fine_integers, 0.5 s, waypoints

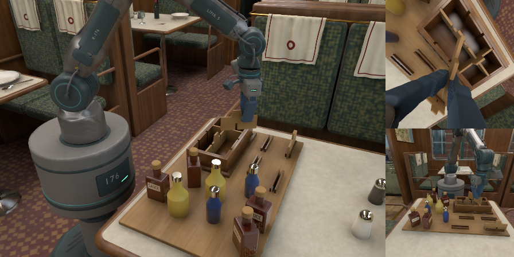R 501 292 139, 1 -1 -100, -68 73 -1, 5. Base. Camera 901 -526 619, -52 69 -50, 80 60 -1
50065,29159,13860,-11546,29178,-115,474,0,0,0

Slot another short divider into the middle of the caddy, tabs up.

45708,27177,12126,-3133,31247,-28,0,-2,26,1
